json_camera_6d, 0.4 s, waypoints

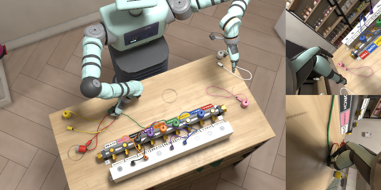R -171 86 1668, -68 16 72, -19 91 -38, 4, tips 13 28 105, 13 52 106, 5 37 62. L 404 -149 1452, 4 39 92, -37 -85 38, 52, tips 12 5 105, 13 -83 105, 6 -37 62. Base. Camera 1572, -4 -39 -92
{"right": {"position": [-0.171, 0.086, 1.668], "rotation": [0.713, 0.391, 0.582, -0.185, 0.905, -0.382], "gripper": 0.004, "thumb": [0.013, 0.028, 0.105], "index": [0.013, 0.052, 0.106], "middle": [0.005, 0.037, 0.062]}, "left": {"position": [0.404, -0.149, 1.452], "rotation": [-0.929, 0.354, -0.110, -0.368, -0.851, 0.375], "gripper": 0.052, "thumb": [0.012, 0.005, 0.105], "index": [0.013, -0.083, 0.105], "middle": [0.006, -0.037, 0.062]}, "base": [0.000, 0.000, 0.000]}

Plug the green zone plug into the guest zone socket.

{"right": {"position": [-0.171, 0.086, 1.668], "rotation": [0.713, 0.390, 0.583, -0.186, 0.906, -0.380], "gripper": 0.000, "thumb": [0.015, 0.050, 0.096], "index": [0.017, 0.028, 0.096], "middle": [0.005, 0.037, 0.058]}, "left": {"position": [0.404, -0.149, 1.452], "rotation": [-0.929, 0.354, -0.109, -0.368, -0.850, 0.376], "gripper": 0.052, "thumb": [0.012, 0.006, 0.104], "index": [0.013, -0.084, 0.105], "middle": [0.006, -0.037, 0.062]}, "base": [0.000, 0.000, 0.000]}
